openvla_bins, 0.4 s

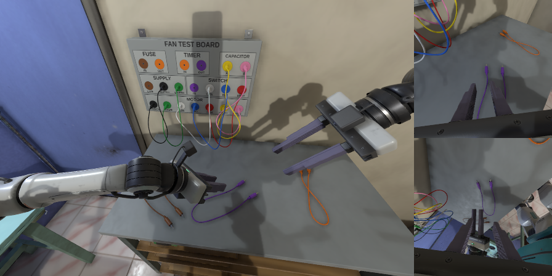R 188 52 367, -63 55 55, 18 79 -59, 49. L 33 147 490, 61 29 74, 65 36 -67, 33. Base. Head 0 40. Camera 504, 0 -77 -64

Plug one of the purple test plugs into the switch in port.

164 144 140 86 126 151 97 166 125 140 149 129 152 66 128 128 128 128 128
